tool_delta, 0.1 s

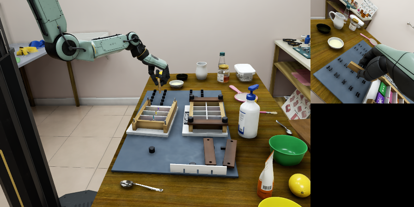R -12 468 1245, 0 100 7, 100 0 7, 5, tips 19 44 148, 30 69 150, 9 68 150, -13 51 67. Base. Camera 577, -3 43 90, 100 7 0

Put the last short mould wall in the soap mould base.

R480500495498499532495t501512496i499495498m499493497r500499500 B500500500
